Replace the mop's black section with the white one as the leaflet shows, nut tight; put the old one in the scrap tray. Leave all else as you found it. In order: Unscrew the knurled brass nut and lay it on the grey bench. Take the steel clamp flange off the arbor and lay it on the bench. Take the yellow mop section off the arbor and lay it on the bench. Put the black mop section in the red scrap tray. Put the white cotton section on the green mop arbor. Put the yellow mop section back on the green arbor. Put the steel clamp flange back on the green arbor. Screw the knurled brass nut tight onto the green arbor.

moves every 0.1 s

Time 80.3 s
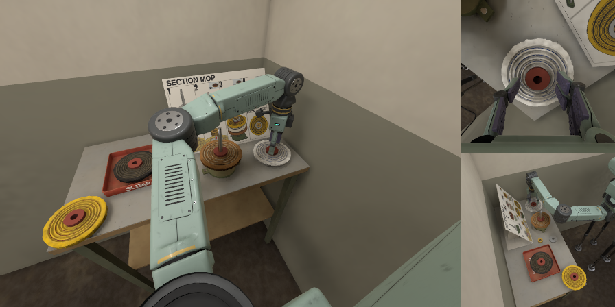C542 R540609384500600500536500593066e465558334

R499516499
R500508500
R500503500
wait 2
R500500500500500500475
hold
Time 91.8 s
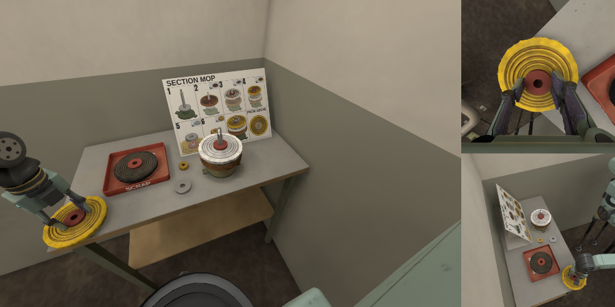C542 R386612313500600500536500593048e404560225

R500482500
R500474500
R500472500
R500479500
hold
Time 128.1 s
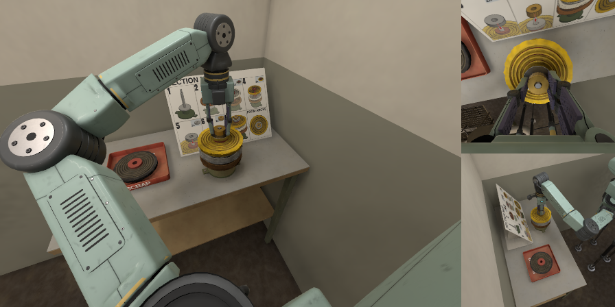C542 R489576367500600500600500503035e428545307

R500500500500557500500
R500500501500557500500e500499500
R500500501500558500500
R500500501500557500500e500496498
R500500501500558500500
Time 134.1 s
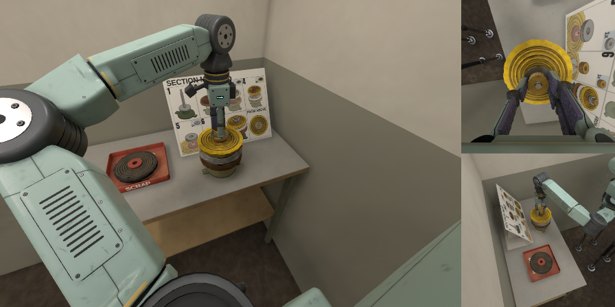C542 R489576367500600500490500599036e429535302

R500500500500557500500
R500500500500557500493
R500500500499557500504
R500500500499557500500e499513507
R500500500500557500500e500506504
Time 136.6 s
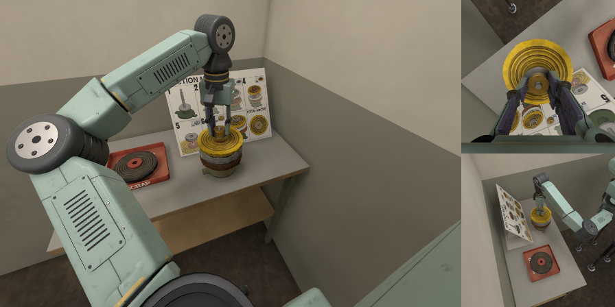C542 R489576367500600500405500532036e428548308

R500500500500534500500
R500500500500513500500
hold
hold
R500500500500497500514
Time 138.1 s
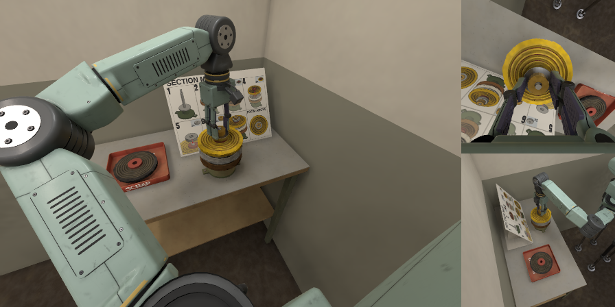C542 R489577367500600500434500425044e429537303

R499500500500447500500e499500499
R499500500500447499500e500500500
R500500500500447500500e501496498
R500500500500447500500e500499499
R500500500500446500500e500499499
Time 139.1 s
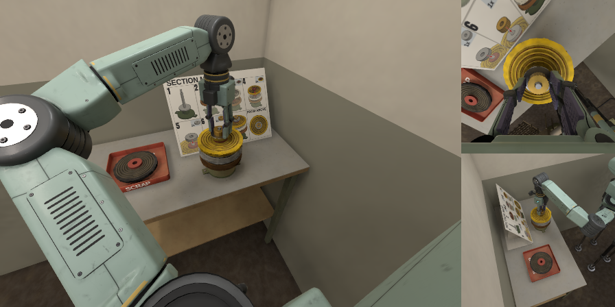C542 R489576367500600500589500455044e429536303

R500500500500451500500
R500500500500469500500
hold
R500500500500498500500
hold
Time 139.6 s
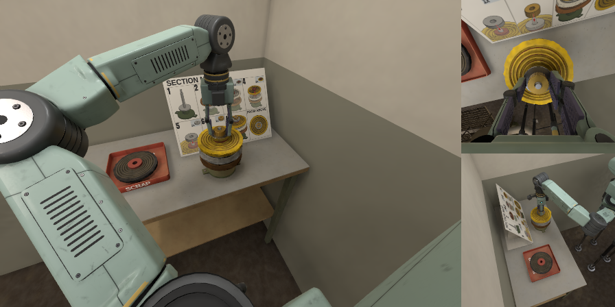C542 R489576367500600500599500510044e430534302

hold
R500500500500501500483
hold
R500500500500500500500
hold
hold
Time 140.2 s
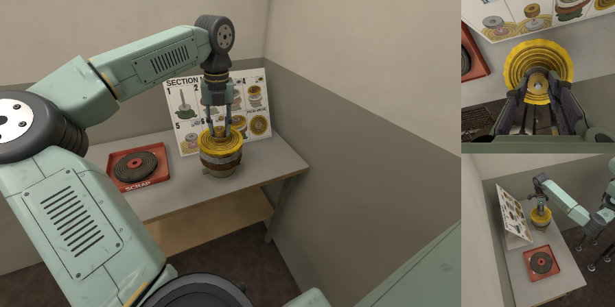C542 R489576367500600500600500510036e430535302

hold
hold
hold
R500500500500504500500
R500500500500521500500
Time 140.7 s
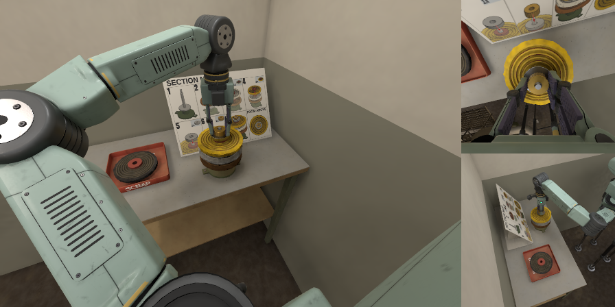C542 R489576367500600500600500508036e430535302

R500500500500540500500
R500500500500552500500
R500500500500553500500
R500500500500553500500
R500500500500553500500
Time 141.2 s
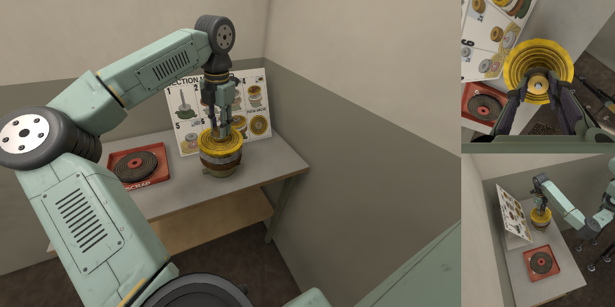C542 R489577367500600500571500430036e428543306

R500500500500552500500e500505503
R500500500500553500500
R500500500500553500500e500497499
R500500500500554500500
R500500500500553500500e500498499
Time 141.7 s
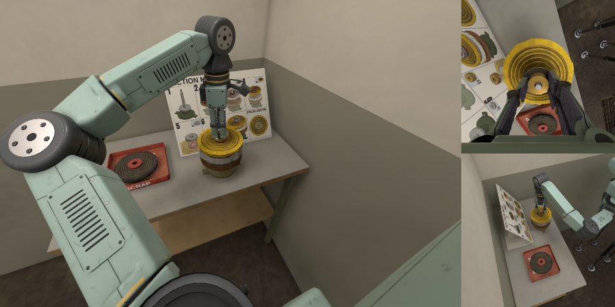C542 R489577367500600500485500401035e428546307

R500500501500553500500e501498499
R500500501500548500500
R500500501500541500500e500501501
R500500501500534500500e500494497
R499500502501526500500
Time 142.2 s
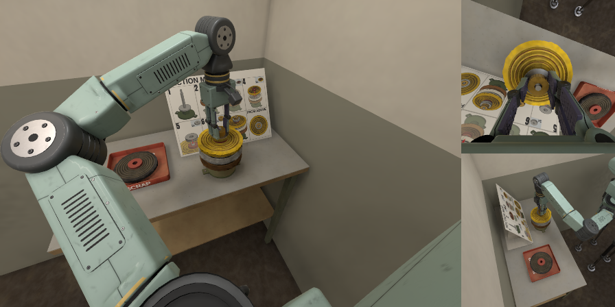C542 R489577367500600499419500441035e428545307

R499500503501516500490
hold
hold
R499500503501502500500
hold
hold
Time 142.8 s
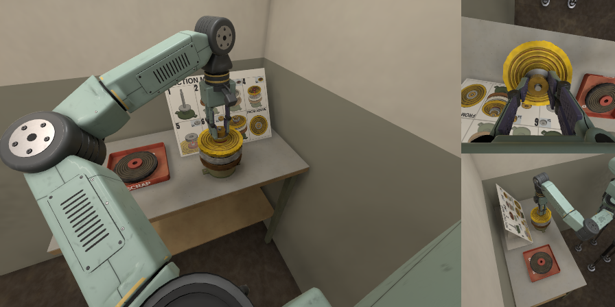C542 R489577366500600499412500452034e428545307

R499500503501519500500
R499500503501536500500e501497499
R500500503501541500500
R500500503501540500500
R500500502501537500490
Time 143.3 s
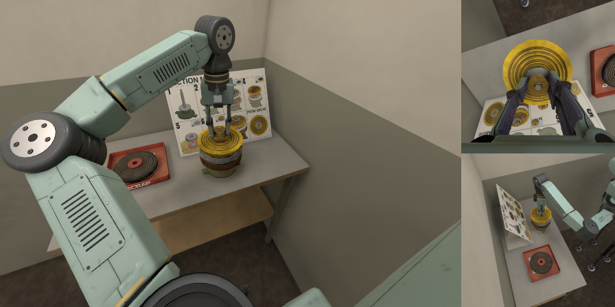C542 R489577367500600499400500493037e428546308

R500500500500531500500
R500500500500520500500
hold
hold
R500500501501501500500
hold
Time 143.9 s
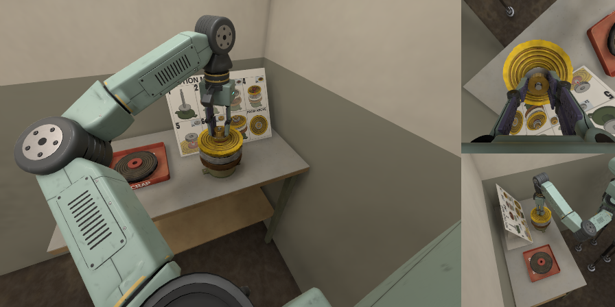C542 R489577367500600500404500529035e428548309

hold
R500500501501501500527
hold
hold
R500500501500500500500
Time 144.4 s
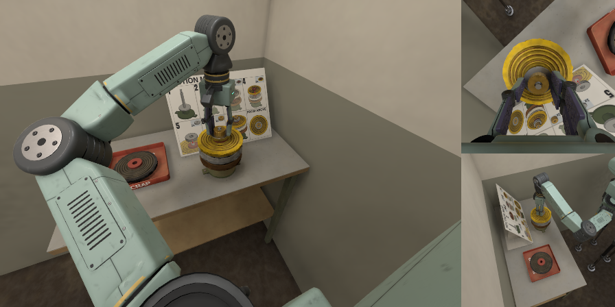C542 R489577367500600500405500530048e428549309

R500500500
hold
hold
hold
R500495500501500500500e500494497
R500486500503500500500
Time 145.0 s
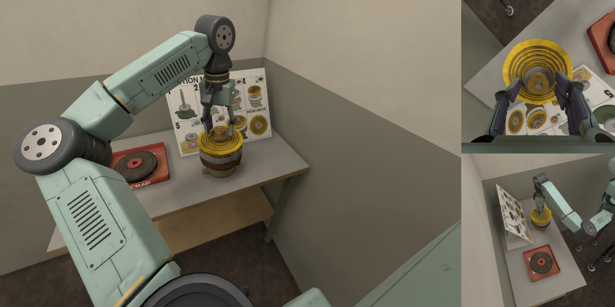C542 R489576367500600501405500530062e428548309

R500478500508500500500
R501476500514500500500
R501475499518500500500
R500476497519500500500
R499477495518500500500
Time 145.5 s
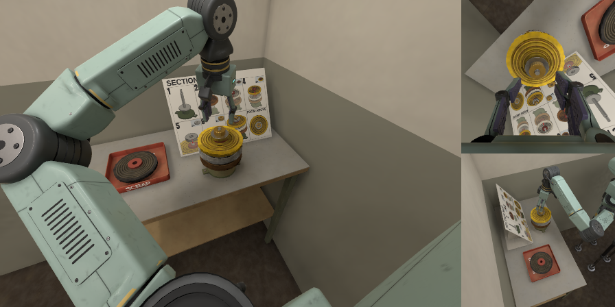C542 R489564367500597525404493529062e424543301

R500477493519500500500
R500478490519500500500
R500480488519500500500
R500483486518500500500
R500484483519500500500
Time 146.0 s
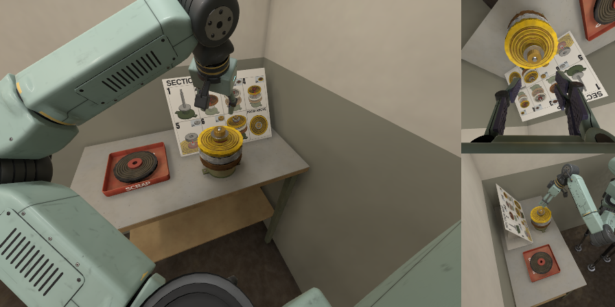C542 R489554362500585553405484525062e417542290

R500487482518500500500
R500490483516500500500
R500493487512500500500
hold
hold
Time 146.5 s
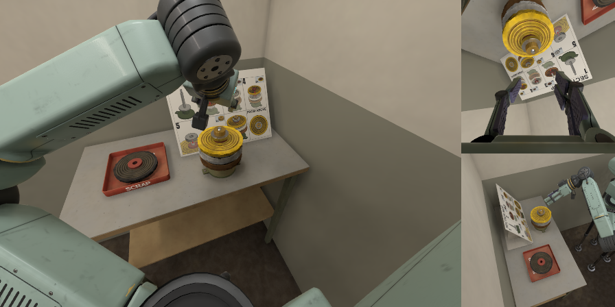C542 R489548354499567575404478519062e411544281

hold
hold
hold
hold
hold
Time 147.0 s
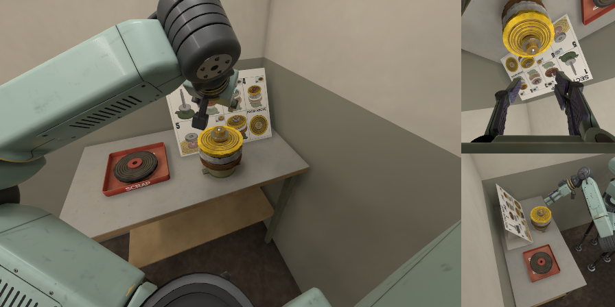C542 R489548354500567574404478519062e412544281

hold
hold
hold
hold
hold
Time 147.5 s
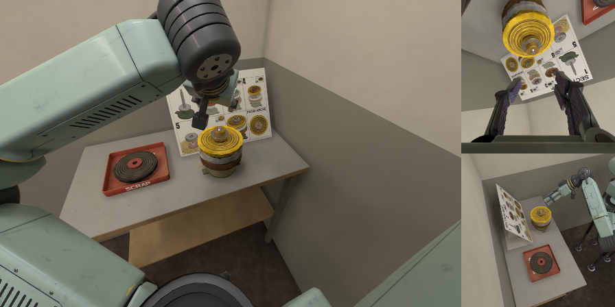C542 R489548354500567574404478520062e412544281

done
